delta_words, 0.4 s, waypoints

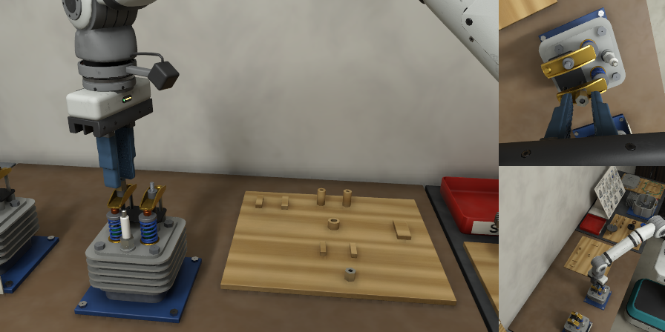R -173 276 611, 0 100 0, -40 0 -92, 21. Base. Camera 450, 0 40 92, 100 0 0

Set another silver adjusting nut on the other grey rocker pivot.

R right 38 up 18 ccw 7 B500500500
